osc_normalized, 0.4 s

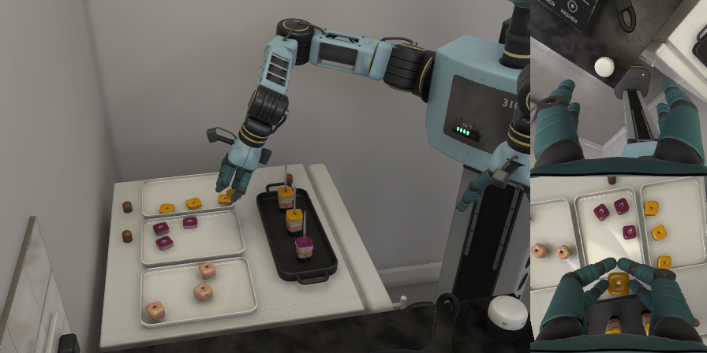R 511 -386 130, 29 -29 -91, -70 -72 0, 0, tips 19 -10 128, 19 6 126, -19 22 131, -19 -22 131. L 399 164 284, 0 0 -100, 0 -100 0, 112, tips 19 66 131, 19 -66 131, -19 -66 131, -19 66 131. Base. Camera 1164 384 837, -59 -59 -56, -70 71 -1

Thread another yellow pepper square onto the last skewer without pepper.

[-0.113, 0.627, 0.189, 0.002, 0.001, 0.156, 1.00, 0.000, 0.000, 0.000, 0.000, 0.000, 0.000, 0.000, 0.000, 0.000, 0.000, 0.000, 0.000, 0.000, 0.002, 0.000, 0.000, 0.000, 0.000, -1.00, 0.000, 0.000, 0.000, 0.000, 0.000, 0.000, 0.000, 0.000, 0.000, 0.000, 0.000, 0.000, 0.000, 0.000, 0.000]
